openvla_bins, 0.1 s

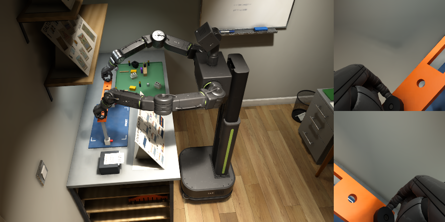R -404 -214 1869, 3 72 69, -100 3 1, 13, tips 11 21 104, 12 56 105, 6 37 58, -8 33 52, -17 33 47. L -384 34 1611, 4 73 68, 100 2 -8, 13, tips 13 -21 104, 12 -57 105, 6 -37 57, -8 -33 52, -17 -33 47. Base. Camera 1386, -2 -72 -69

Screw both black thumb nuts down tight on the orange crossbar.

128 127 128 129 141 142 1 128 126 129 128 130 129 128 128 128 128 128 128 128 128 128 127 128 127 128 142 141 0 128 130 129 128 126 129 128 128 128 128 128 127 128 128 128 128 128 128
